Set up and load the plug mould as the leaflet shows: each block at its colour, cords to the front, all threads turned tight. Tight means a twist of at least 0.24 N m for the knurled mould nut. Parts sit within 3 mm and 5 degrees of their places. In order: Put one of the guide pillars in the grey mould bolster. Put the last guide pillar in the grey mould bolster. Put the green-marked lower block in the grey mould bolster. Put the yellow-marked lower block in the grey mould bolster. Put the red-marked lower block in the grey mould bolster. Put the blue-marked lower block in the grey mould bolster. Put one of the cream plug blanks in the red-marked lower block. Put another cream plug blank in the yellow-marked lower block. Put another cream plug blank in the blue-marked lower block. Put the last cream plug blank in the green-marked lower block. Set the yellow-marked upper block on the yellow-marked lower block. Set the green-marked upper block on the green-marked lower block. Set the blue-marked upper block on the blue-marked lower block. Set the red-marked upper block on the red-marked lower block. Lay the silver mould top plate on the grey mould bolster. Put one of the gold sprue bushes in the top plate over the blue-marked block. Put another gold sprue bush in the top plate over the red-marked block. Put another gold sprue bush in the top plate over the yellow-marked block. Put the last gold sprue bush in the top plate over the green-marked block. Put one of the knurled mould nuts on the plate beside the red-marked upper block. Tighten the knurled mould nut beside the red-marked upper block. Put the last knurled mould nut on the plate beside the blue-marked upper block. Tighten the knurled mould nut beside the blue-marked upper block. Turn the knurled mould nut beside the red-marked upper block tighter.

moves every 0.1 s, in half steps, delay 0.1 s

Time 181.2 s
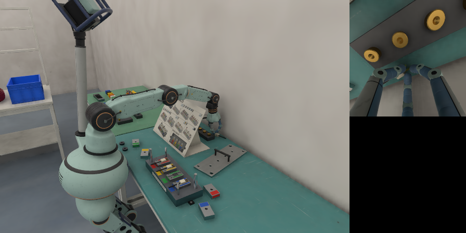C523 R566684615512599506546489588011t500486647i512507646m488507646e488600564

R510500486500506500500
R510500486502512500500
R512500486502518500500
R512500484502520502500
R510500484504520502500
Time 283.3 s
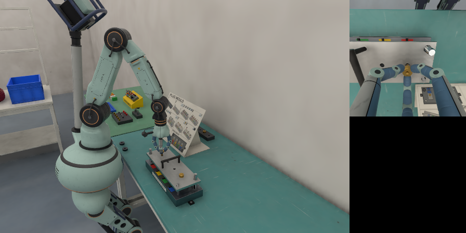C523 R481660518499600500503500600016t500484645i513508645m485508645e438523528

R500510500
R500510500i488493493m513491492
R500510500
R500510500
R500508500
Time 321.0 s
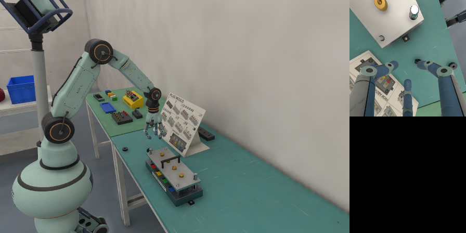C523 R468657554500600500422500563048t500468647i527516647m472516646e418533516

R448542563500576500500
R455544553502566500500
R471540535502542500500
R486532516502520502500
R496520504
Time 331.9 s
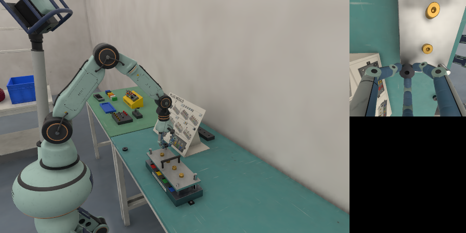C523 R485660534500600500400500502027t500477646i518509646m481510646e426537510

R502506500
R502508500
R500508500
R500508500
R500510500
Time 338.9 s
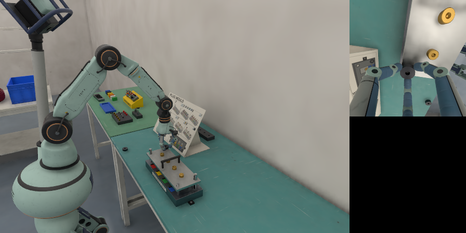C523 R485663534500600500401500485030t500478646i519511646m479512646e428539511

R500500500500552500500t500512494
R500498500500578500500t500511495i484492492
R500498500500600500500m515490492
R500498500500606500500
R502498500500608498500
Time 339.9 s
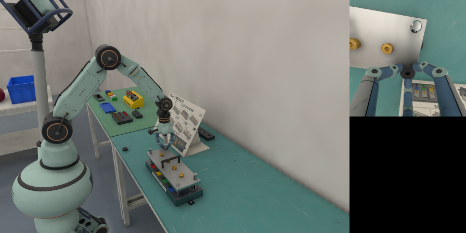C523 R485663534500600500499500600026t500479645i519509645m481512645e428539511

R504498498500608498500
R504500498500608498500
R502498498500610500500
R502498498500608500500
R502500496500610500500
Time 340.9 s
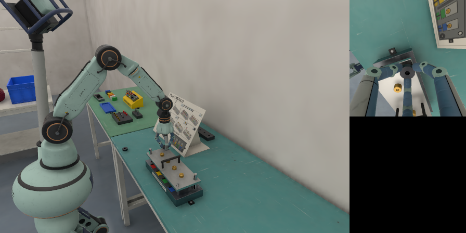C523 R485663534500600500589500454027t500479645i518509645m481511645e428539511

R500498496500610500500
R498500496500610500500
R498498496500610500500
R498498498500608500500
R498500498500608500500
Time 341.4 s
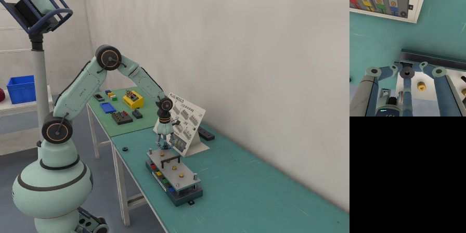C523 R486663534500600500505500400026t500479645i518509645m480510645e428539511

R498498498500608500500
R498498498500606500500t500509496i487496494m511492494
R498498500500588500500t500503499i496499499m504497499
R498498500500560500500t500499500i501500500m499501500
R500496502500508500500t500497500i503501500m498502500
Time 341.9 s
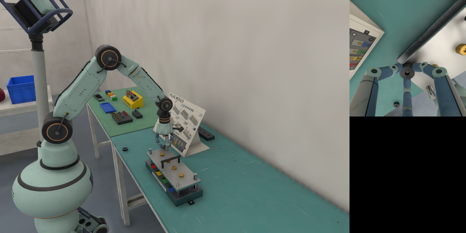C523 R485663534500600500424500435028t500478646i518510645m480511646e428539511

R500494502500456500500t500497500i503502500m497502500
R500494502498418500500
R500498500498394500500t500498500i502502500m499500500
R500500500500386500500t500498500i502502500m499501500
R500500500500384502500t500497501i503502501m499501501
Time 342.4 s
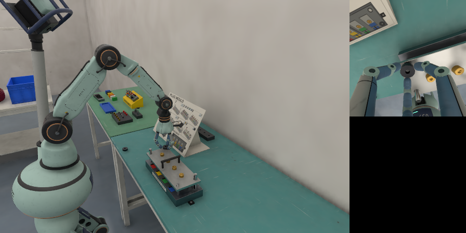C523 R485662534500600500475500403035t500474646i522512645m477512646e428538511

R500500500500382502500m498502501
R500500500500384500500i502502501
R500500498500384500500t500499500
R500500498500384500500
R500500500500384500500
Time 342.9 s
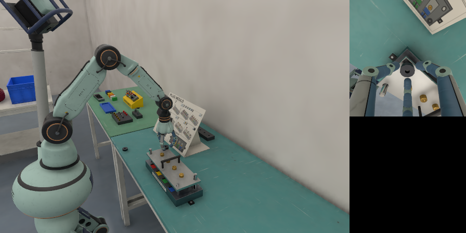C523 R485662534500600500576500435041t500471647i525514646m475514646e428538511

R500500500500384500500
R500500500500384500500
R500500500500382502500
R500500500498384500500
R500500500500384500500
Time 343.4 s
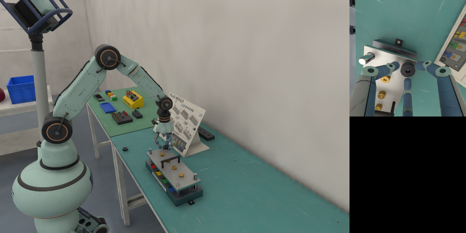C523 R485662534500600500592500539041t500471646i525514647m475514646e428538511

R500500500500382500500
R500500500500384500500
R500500500498384500500
R500500500498386500500
R500500502500382500500
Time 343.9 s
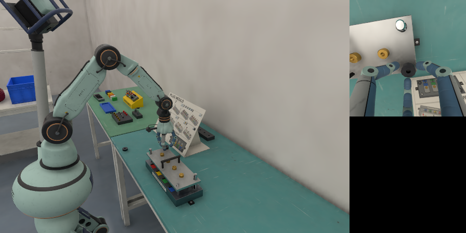C523 R485662534500600500506500600041t500471646i525515647m475514646e428538511

R500500500500382500500
R500500500500384500500
R500500500500384500500
R500502500500384500500
R500504500498386500500t500505500i496497500m504498500
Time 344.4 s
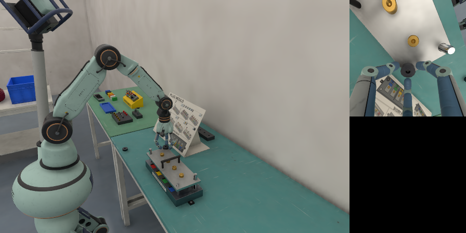C523 R485662534500600500413500550041t500471646i525515647m475514646e428538511

R500504500498406500500t500510500
R500502500500430500500t500504500i496497500m504498500
R500500500500462500500t500505500i496498500m504498500
R500500500500488500500t500499500i496498500m504498500
Rt500501500i499500500m501500500
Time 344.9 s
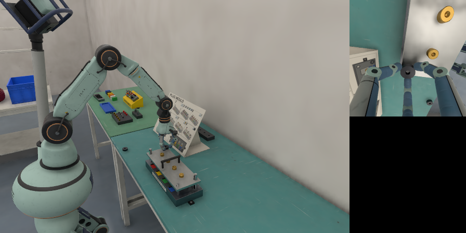C523 R485663534500600500401500487031t500477647i520511647m479512647e428539511

Rt500506498i494497497m507496497
R500500500500504500500t500511495i488493494m512493494
R500500500500528500500t500515493i483490491m517490491
R500500500500556500500i484491492
R500498500500584500500t500510496i488494494m512492494
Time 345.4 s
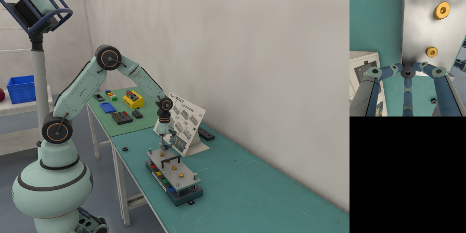C523 R486663534500600500400500508027t500479646i519509646m481512646e428539511

R500498500500604500500
R500500500500614500500i486495494m512491494
R500500500500618500500t500512495i484494493m514489493
R500498500500616498500t500513494i482493491m515488491
R500498500500618498500t500514494i481492491m516488491
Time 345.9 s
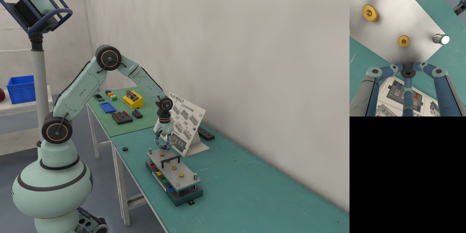C523 R485663534500600500457500590027t500479646i519510646m481512646e428539511

R500500502500618500500
R502498502502616500500
R502498500500616500500
R502500500500618500500
R502500500500616498500
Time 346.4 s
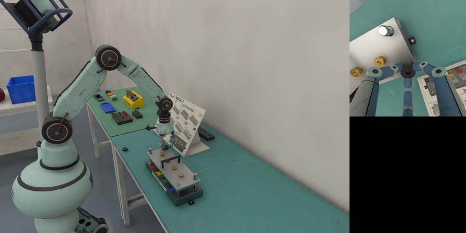C523 R485663534499600500554501584027t500479646i519509646m482511646e428539511

R502498500500614498500
R502498500500616500500
R502498500500618500500
R502498498500618498500
R502500498500618498500i481494491m515488491
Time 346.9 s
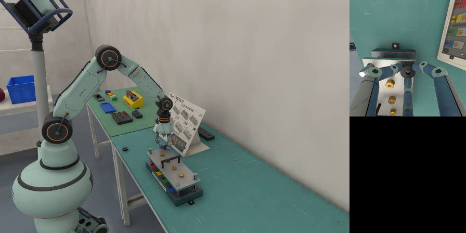C523 R485663534499600500599500490026t500479646i519509646m481511646e428539511

R502500498500616500500
R502498498500616500500
R502498498500616498500
R500500498500618498500
R500498498500618500500
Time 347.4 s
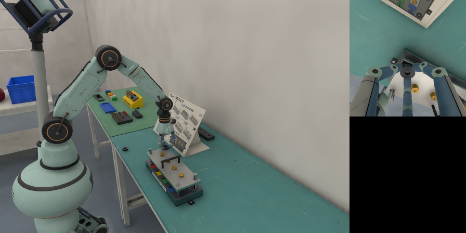C523 R485663534500600500536500407026t500479646i518510646m480510646e428539511

R500498498500618500500
R500500498500616500500
R498498498500614500500t500511495i487494494m513491493
R498498498500592500500t500504498i495498498m505497498
R500498500500566500500t500499500i501500500m499501500
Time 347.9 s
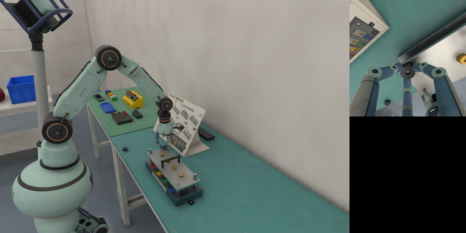C523 R485663534500600500434500425027t500478646i518510646m480510646e429539511

R500496500500512500500t500497500i503502500m497502500
R498496500500458500500t500495500i504503500m496502500
R498496500498418500500t500494500i506504500m495503500
R500498500498394500500i504503500m497502500
R500500500500384500500t500498500
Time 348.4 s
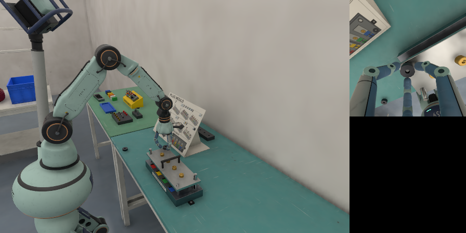C523 R485663534500600500455500411039t500472647i523513646m475513646e428538511

R500500500500386500500
R500500500500384500500
R500500500500386502500
R500500500500384502500
R500500500500384500500
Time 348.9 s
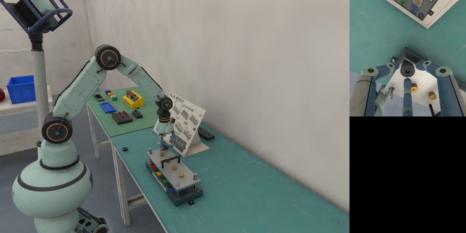C523 R485663534500600500559500419041t500471647i524514646m475514646e428538511

R500500500500384500500
R500500500500384500500
R500500500500386500500
R500500500500386500500
R502500500500386500500
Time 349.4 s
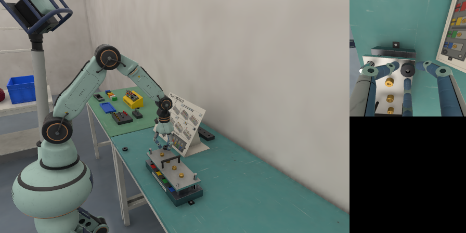C523 R485663534500600500599500517041t500471647i525514646m475514646e428538511

R502502500500386500500
R500504500498384500500
R500504500498386500500t500506500i496498500m505498500
R500502500500406502500t500502500i499499500m502499500
R500500500500430502500t500506498i492495497m508496497
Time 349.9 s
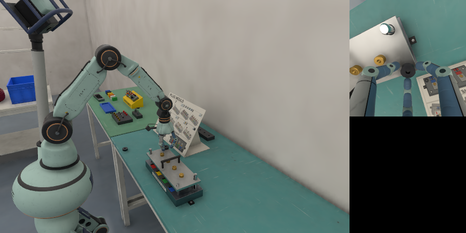C523 R485663534500600500526500596036t500474647i523513646m477513646e428539511

R500500500500462500500t500505500i497498500m504498500
R500500500500488500500
R500500500t500499501i501501501m498501501
Rt500504498i493496497m506497497
R500502500500504500500t500510495i486492493m513492493
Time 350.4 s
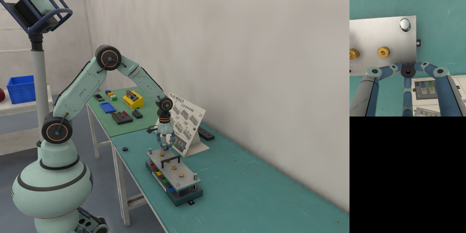C523 R485663534499600500509500600031t500476647i521512646m480512646e428539511

R500500500500526500500t500514493i482490490m517490491
R500500500500554498500i484491491m515491492
R500500500500582498500
R500498500500604500500t500512495
R500498502500614500500i484492492
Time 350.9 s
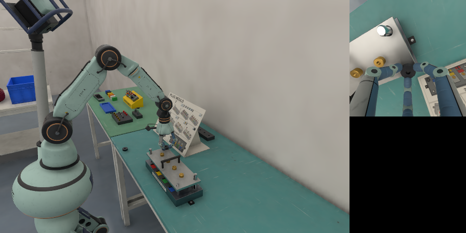C523 R485664534500600500555500584027t500478645i519511645m482510645e428539511

R500498500500616500500
R500498500500614500500
R502500500500616500500
R502498500500614498500
R500498500500614498500
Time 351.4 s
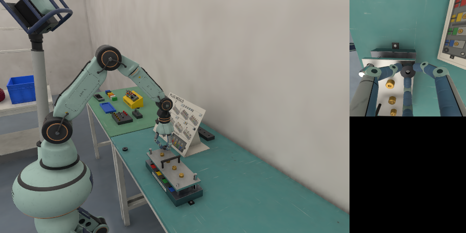C523 R485664534499600500599501490027t500478646i519510645m482510645e429539511

R502500500502616500500m514493493
R502498500502614500500
R502498500500614498500
R502500500500616498500
R502498500500616500500
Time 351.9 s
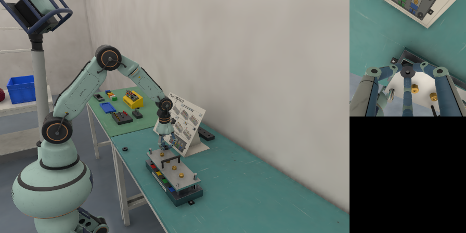C523 R485664534500600500537500407027t500478646i519510645m482510645e429539511

R502498500500616500500
R502500500500616500500
R500498498500612500500t500509496i488494495m511494495
R500498498500592500500t500503499i496498499m504498499
R500500498500570500500t500499500i501500500m499500500
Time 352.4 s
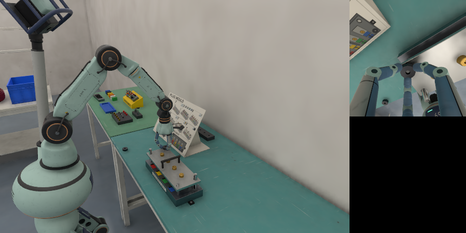C523 R485664534500600500437500422027t500478646i519511645m481511645e429539511

R500500498498538500500t500497500i503501500m497501500
R500500500t500496500i503502500m497501500
Ri502502500
R500500500500500500500
R500498500t500498500i501501500m498501500
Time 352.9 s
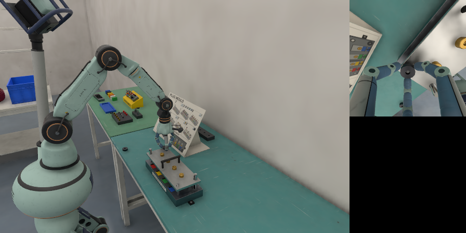C523 R485664534500600500420499440035t500474646i522512645m478512646e429539511

R500484500i502502501m498502501
R498470500t500495501i505503501m495503501
R494462502500496500500i505503501
R486464506500492500500
R465480519500478500500m498501500
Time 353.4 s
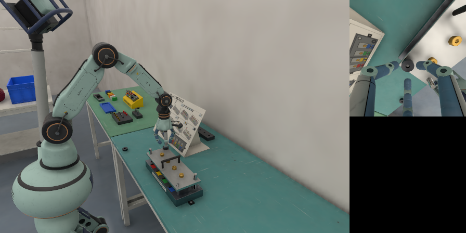C523 R485657534500600500421500438045t500469647i526515646m474515647e426536510

R441500534500462500500m499501500
R415516546500448500500
R401524555500438500500
R398528557500434500500
R396530559500434502500
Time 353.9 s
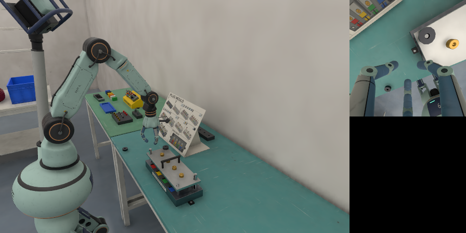C523 R464659546501600500456500410047t500468647i527516646m473516647e417531513

R396530557500434502500
R396528557502434502500
R396528557502436502500
R396530559500436500500
R405534553500442500500
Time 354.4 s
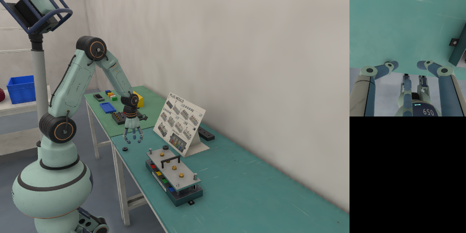C523 R435667561501600500517499401047t500468647i527516646m473516647e408530522

R421536542502452502500
R453536527502470502500
R478532513500486502500
R492520504500494502500
hold
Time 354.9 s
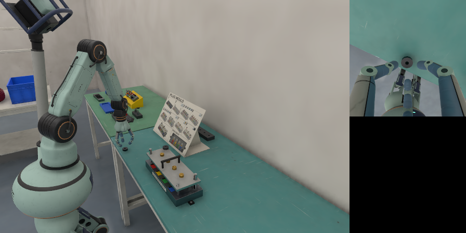C523 R420676569501600500548499412047t500468647i527516646m473516647e405535534

hold
hold
hold
R502508502
R502518502500502500500
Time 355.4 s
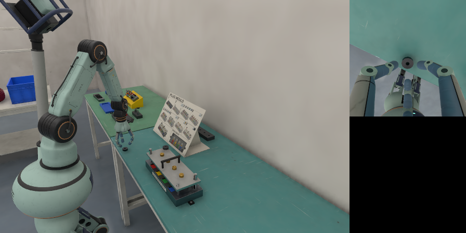C523 R420676569501600500548500412047t500468647i527516646m473516647e405535534

R500532502
R500540504
R500536502502500502500
R500524500
R500510500500500500500
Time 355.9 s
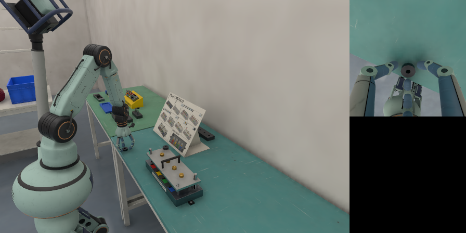C523 R420685570500600500547501412047t500468647i527516646m473516647e409541539

R500502500
R500500500
Rt500507500i495497500m505497500
Rt500513500i490494500m510494500
Ri490494500m510494500
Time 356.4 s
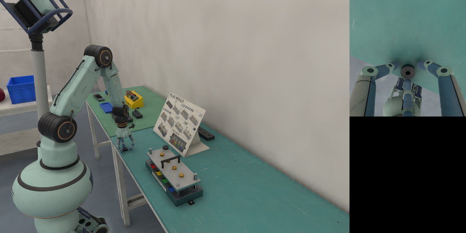C523 R421686570500600500547500412042t500472647i526515647m474515647e409542540

Rt500504498i495497498m505497498
Rt500507497i491495496m509495496
Rt500508495i489494494m511493494
hold
Rt500509497m512493495
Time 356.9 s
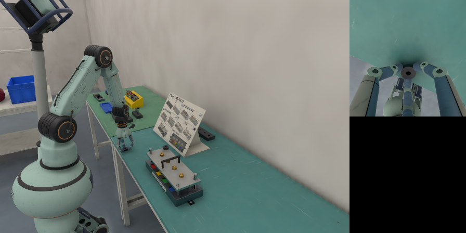C523 R421686570500600500547500412027t500479646i519511646m480511646e409542540

hold
Rt500508497
hold
R500498500t500509496i489494495
R500484500m512493494
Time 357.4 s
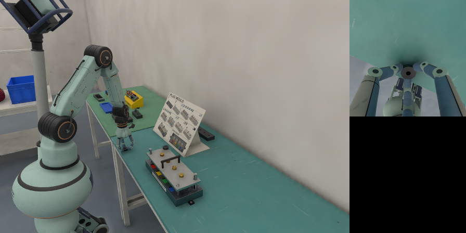C523 R421686570500600500547500412027t500479646i519510646m480511646e409542540

R500462500i488494495m513493494
R500430500
R500402498t500510496m513492494
R504384494500494500500t500511495i486493493m515491492
R512384486498486500500i485492493
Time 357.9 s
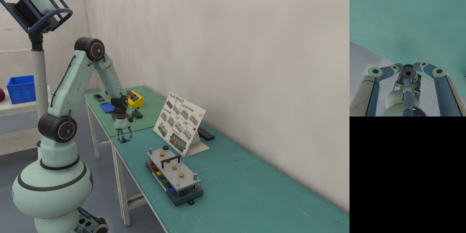C523 R421668570500600501547501412027t500480646i519511646m481511646e403532531

R527402463498466500500
R544430439498446500500t500511495
R560460420498428500500
R568486410498418500500
R567498408498416500500
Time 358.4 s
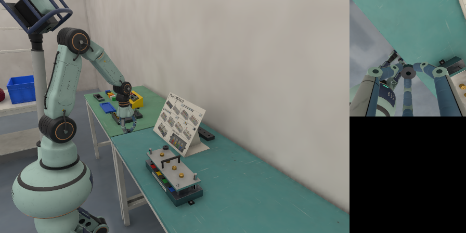C523 R434648552500600501587501450027t500480646i519510646m481511646e396521508

R569500406498412500500
R569500404498412498500
R569502406498414498500
R569502406498414498500
R571500406496414498500
